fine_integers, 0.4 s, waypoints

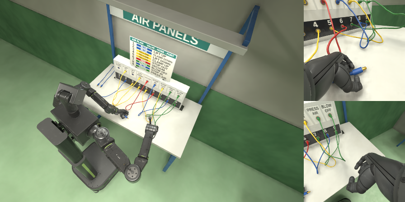R 395 -375 1051, 9 62 -78, 65 -63 -42, 14, tips 14 21 91, 14 58 91, 6 37 63, -8 34 56, -17 33 50. L 435 -69 803, -3 -56 -83, -100 6 0, 14, tips 14 -21 91, 14 -58 92, 5 -37 62, -8 -34 56, -18 -33 50. Base. Camera -126 -641 2212, 51 29 -81, 61 -79 10
39452,-37534,105061,-23708,-8409,-4112,1365,1431,2114,9052,1438,5775,9113,556,3704,6257,-813,3384,5569,-1745,3258,5005,43495,-6880,80255,18186,-19323,5593,1371,1423,-2084,9055,1445,-5761,9161,515,-3668,6213,-827,-3405,5564,-1808,-3315,4988,0,0,0

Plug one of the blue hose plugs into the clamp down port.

39495,-37515,105057,-23726,-8420,-4108,1487,1442,2054,9012,1450,5829,9111,557,3705,6266,-817,3391,5528,-1769,3306,4955,43492,-6918,79991,18196,-19317,5607,1128,1423,-2284,9055,1445,-5461,9161,514,-3666,6168,-837,-3416,5508,-1789,-3318,4995,5,-54,-4
